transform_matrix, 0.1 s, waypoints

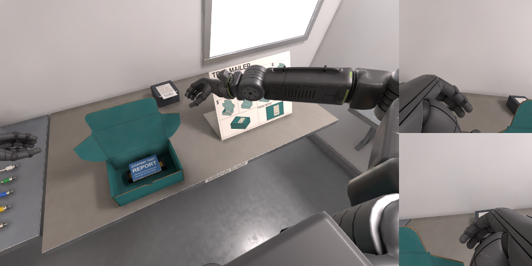R 558 -194 287, 13 78 -61, 99 -16 1, 37, tips 13 14 105, 17 63 106, 3 64 105, -10 64 102, -23 64 92. L 539 227 296, 29 -76 -58, -95 -27 -13, 26, tips 13 -22 104, 18 -59 105, 3 -61 105, -11 -61 102, -23 -63 92. Base. Camera 125 -32 657, 60 -27 -76, -41 -91 0
right matrix: 0.089 0.987 0.132 0.558 0.605 -0.159 0.780 -0.194 0.791 0.010 -0.612 0.287; gripper: 0.037; thumb: 0.013 0.014 0.105; index: 0.017 0.063 0.106; middle: 0.003 0.064 0.105; ring: -0.010 0.064 0.102; little: -0.023 0.064 0.092
left matrix: 0.064 -0.954 0.294 0.539 -0.594 -0.273 -0.757 0.227 0.802 -0.127 -0.584 0.296; gripper: 0.026; thumb: 0.013 -0.022 0.104; index: 0.018 -0.059 0.105; middle: 0.003 -0.061 0.105; ring: -0.011 -0.061 0.102; little: -0.023 -0.063 0.092
base: 0.000 0.000 0.000

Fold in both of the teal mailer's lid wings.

right matrix: 0.098 0.982 0.162 0.592 0.500 -0.189 0.845 -0.198 0.860 -0.001 -0.510 0.290; gripper: 0.028; thumb: 0.013 0.018 0.105; index: 0.017 0.059 0.106; middle: 0.003 0.059 0.105; ring: -0.010 0.060 0.102; little: -0.023 0.062 0.092
left matrix: 0.165 -0.918 0.360 0.564 -0.478 -0.394 -0.785 0.218 0.863 -0.042 -0.504 0.289; gripper: 0.025; thumb: 0.013 -0.020 0.104; index: 0.017 -0.058 0.105; middle: 0.003 -0.060 0.105; ring: -0.011 -0.059 0.102; little: -0.023 -0.061 0.092
